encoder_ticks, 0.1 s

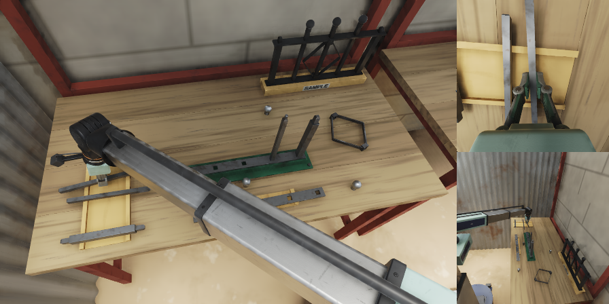R joints 46 78 237 237 12 -69 -56, 744 -650 31, 25 2 -97, 12 -99 1, 11. Torso joints 713. Base. Camera 461 -245 761, -12 -51 -85, -98 19 3
2569,2938,237,237,2183,1259,1409,11,713,0,0,2048

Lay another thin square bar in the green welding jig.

2571,2960,220,220,2108,1238,1372,0,713,0,0,2048
